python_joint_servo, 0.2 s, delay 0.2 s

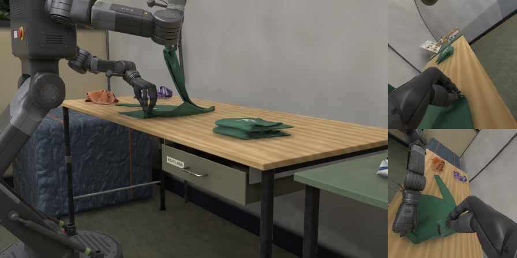R joints 75 36 -54 97 89 -81 -15, 479 -91 1070, -1 0 -100, 33 94 -1, 0, tips 16 40 125, 22 52 126, 7 52 126, -12 47 122, -27 49 110. L joints 52 26 -83 102 61 -32 -8, 362 -100 830, 5 -31 -95, -18 93 -31, 0, tips 15 -38 124, 21 -50 126, 3 -49 125, -12 -47 122, -27 -49 109. Torso joints 321. Base. Camera -466 -1696 1062, 54 82 -18, 83 -55 0
right.servo_j([1.305, 0.630, -0.950, 1.697, 1.547, -1.418, -0.255])
right.gripper.move(0.000)
right.move_thumb(0.016, 0.040, 0.125)
right.move_index(0.022, 0.052, 0.126)
right.move_middle(0.007, 0.052, 0.126)
right.move_ring(-0.012, 0.047, 0.122)
right.move_little(-0.027, 0.049, 0.110)
left.servo_j([0.907, 0.449, -1.443, 1.782, 1.057, -0.563, -0.147])
left.gripper.move(0.000)
left.move_thumb(0.015, -0.038, 0.124)
left.move_index(0.021, -0.050, 0.126)
left.move_middle(0.003, -0.049, 0.125)
left.move_ring(-0.012, -0.047, 0.122)
left.move_little(-0.027, -0.049, 0.109)
torso.move(0.321)
base.move(0.000, 0.000, 0.000)

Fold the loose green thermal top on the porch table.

right.move_thumb(0.021, 0.087, 0.097)
right.move_index(0.018, 0.024, 0.111)
right.move_middle(0.005, 0.038, 0.118)
left.move_thumb(0.021, -0.080, 0.099)
left.move_index(0.018, -0.024, 0.112)
left.move_middle(0.005, -0.038, 0.118)
left.move_ring(-0.012, -0.046, 0.122)
